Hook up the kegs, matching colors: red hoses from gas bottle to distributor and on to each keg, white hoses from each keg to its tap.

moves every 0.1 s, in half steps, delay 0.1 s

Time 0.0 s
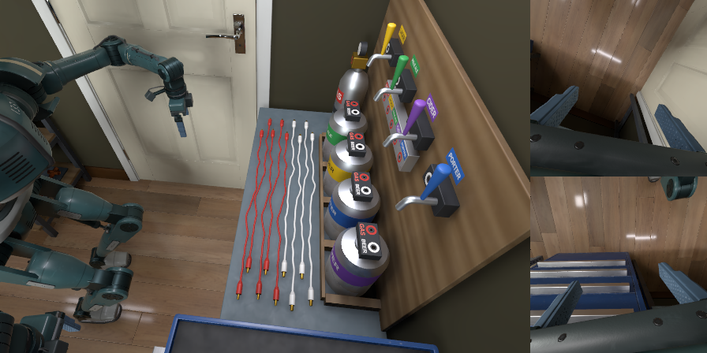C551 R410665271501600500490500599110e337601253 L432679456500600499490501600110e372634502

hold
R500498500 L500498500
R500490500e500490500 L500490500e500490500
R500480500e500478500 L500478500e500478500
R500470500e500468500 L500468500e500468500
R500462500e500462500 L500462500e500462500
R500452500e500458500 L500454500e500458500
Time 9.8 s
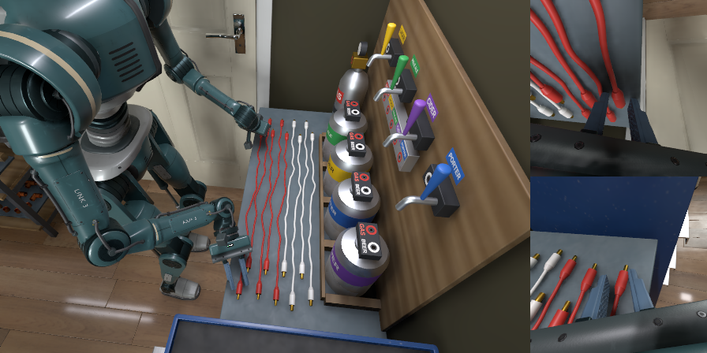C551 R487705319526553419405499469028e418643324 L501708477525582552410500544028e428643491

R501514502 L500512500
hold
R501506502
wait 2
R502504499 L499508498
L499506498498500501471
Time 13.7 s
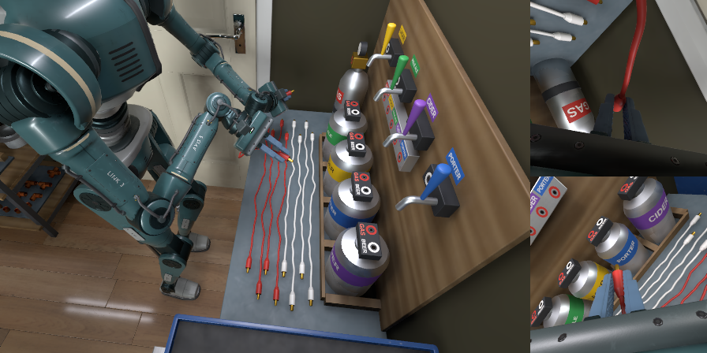C551 R519643387582551472447546429014e439642340 L526664484551535578452436560014e451633499

R568454576510474492500 L553472509531512514500e542480497
R574460574510474494500 L554472507530512516500e542478497
R578462573510474494500 L555474509531512518500
R582466571510474494500 L554476507531512518500
R583470569510472494500 L554476507531510518500
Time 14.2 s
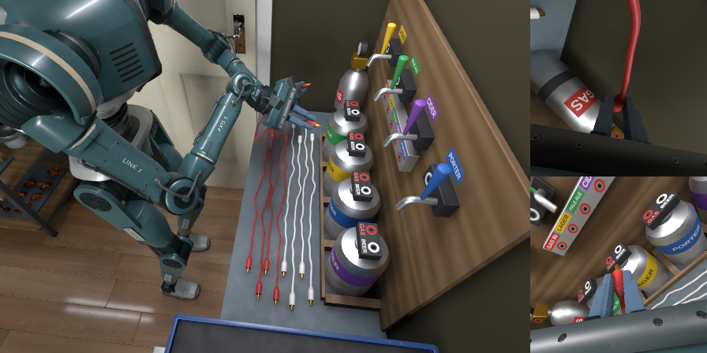C551 R539631407589546496467556424014e453636349 L541657486556520580469415543014e461628498

R587474565512472493500 L554478507529510519500
R589478558513474495500 L556482506529510519500
R592480548509478496500 L555484504530512521500
R593482539507480497500 L556484502530512521500
R587486524506486498500 L554488500526510518500
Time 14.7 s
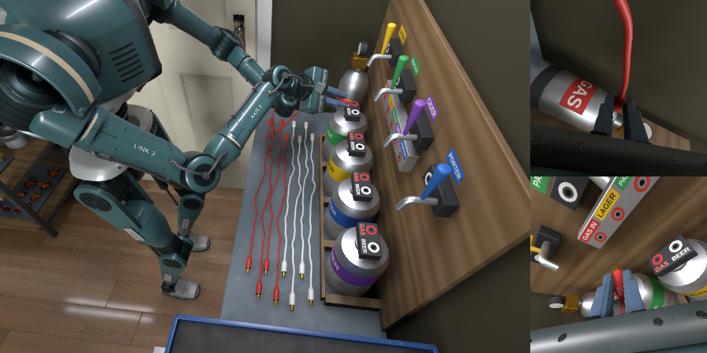C551 R562625423589541520488564424014e466624356 L555652487562509578489403520014e469624495

R575492511504494499500 L549492498521508515500
R553496503502498499500 L538494498516506513500
R533500498 L525498499510504509500
R516502496 L513500499
hold
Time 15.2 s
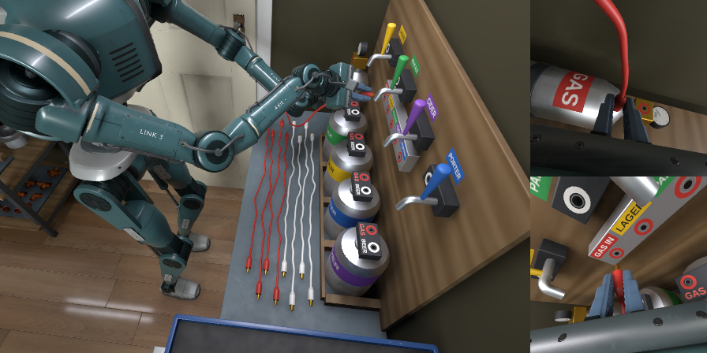C551 R577623426588540526492566425014e474613361 L566650487565504575501400505014e475621490

hold
hold
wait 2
R499502498
hold
R500502500
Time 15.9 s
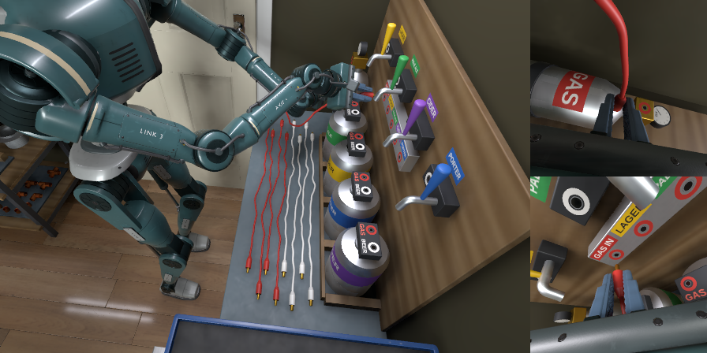C551 R577623425588540525492566425014e474613361 L566650487566504575500400505014e475621490

hold
hold
L501492504
L504482509
L505466517e503480525
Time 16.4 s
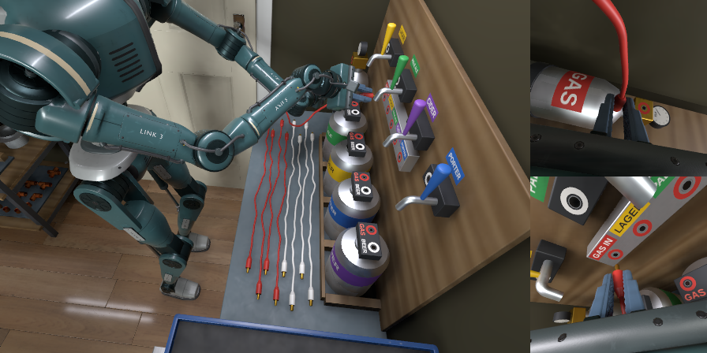C551 R577623425588540525492566425014e474613361 L566649488566504575500400505014e475621490

L504456522
L507452523
L507454523
L506462521
L503474514
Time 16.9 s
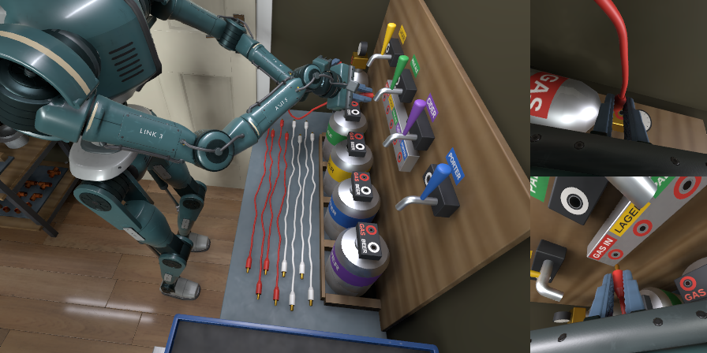C551 R577623425588540525492566425014e474613362 L568638493566504575500400505014e475615497

hold
L501496502
hold
hold
R509498496 L512498497
R519496493503498501500 L525496497
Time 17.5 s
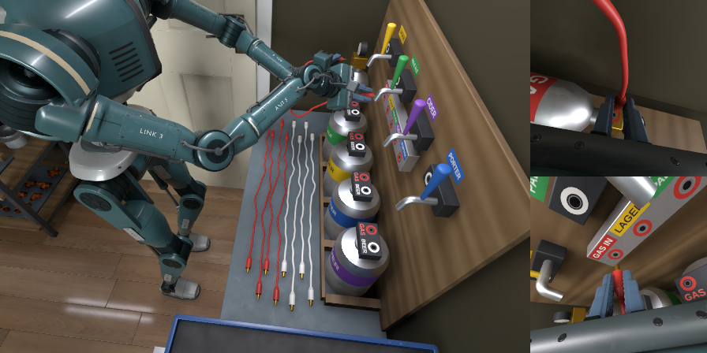C551 R577623425588540525492566425014e474613362 L568636495566504575500400505014e475614499

R521498494 L526496496
R518500497 L518498497
R517498500 L516500498
R516498498 L518500497
R514500497 L516500498
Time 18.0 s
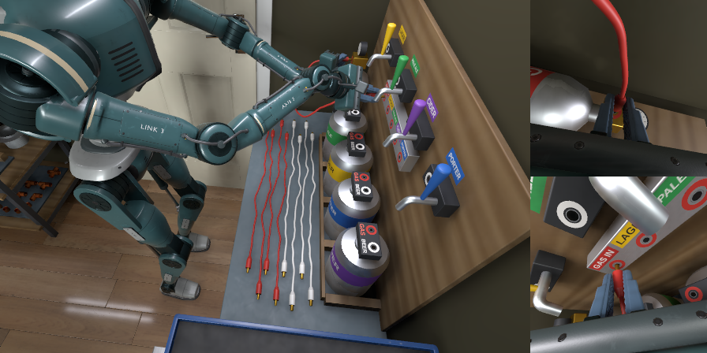C551 R582623424588540527492567426014e476609363 L573635494565504576500400505014e478614495

hold
hold
hold
L508500499
L504500499500506500500
L501500497
